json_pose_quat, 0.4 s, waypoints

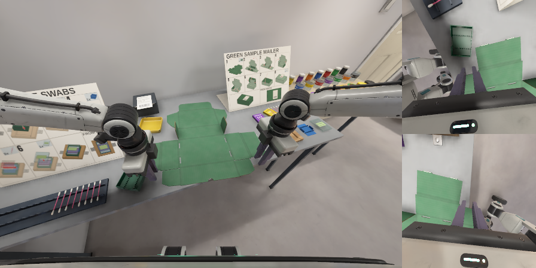R 430 -233 37, 0 1 -100, -97 -24 -1, 20. L 367 173 37, 0 0 -100, 100 7 0, 20. Base. Head 0 48. Camera 149 0 495, 67 0 -74, 0 -100 0
{"right": {"position": [0.430, -0.233, 0.037], "rotation": [0.004, -0.787, 0.617, 0.001], "gripper": 0.020}, "left": {"position": [0.367, 0.173, 0.037], "rotation": [0.001, 0.683, 0.730, 0.000], "gripper": 0.020}, "base": [0.000, 0.000, 0.000], "head": [0.000, 0.837]}

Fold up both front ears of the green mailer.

{"right": {"position": [0.429, -0.232, 0.028], "rotation": [0.000, -0.787, 0.617, -0.002]}, "left": {"position": [0.368, 0.171, 0.027], "rotation": [0.000, 0.683, 0.731, -0.001]}}
